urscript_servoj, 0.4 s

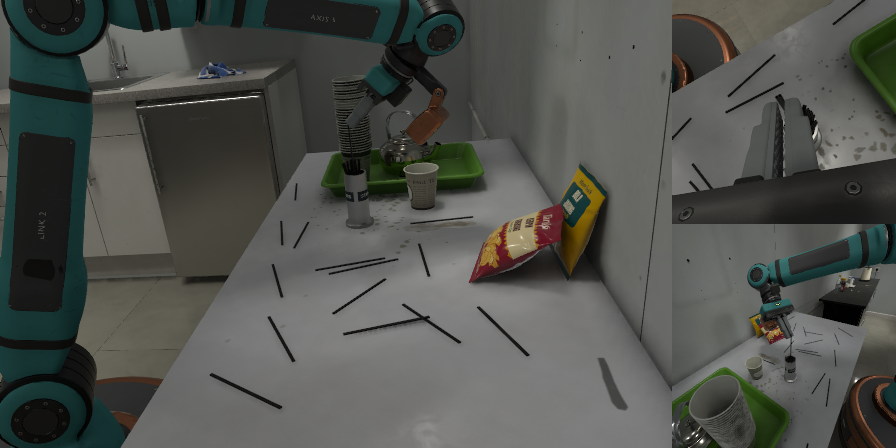R joints -45 13 91 32 108 46, 416 511 213, -71 0 -71, 0 100 0, 4. Camera 857 -414 431, -44 81 -38, 89 44 -11
servoj([-0.7835, 0.2253, 1.5812, 0.5528, 1.8931, 0.8081])
rq_move(245)

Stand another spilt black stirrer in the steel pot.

servoj([-0.7838, 0.2474, 1.6658, 0.5391, 1.8034, 0.7522])
rq_move(208)
